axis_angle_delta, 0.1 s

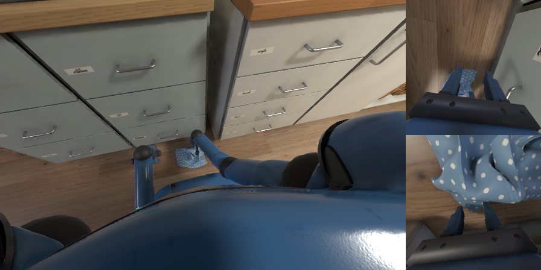R 519 -68 34, 17 1 -99, 0 100 1, 44. L 431 192 202, 31 0 -95, 95 0 31, 50. Base. Camera 93 -15 980, 47 -11 -88, -23 -97 0

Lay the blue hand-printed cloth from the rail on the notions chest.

right position: 0.0 0.0 -0.4
base: 0.0 0.0 0.0
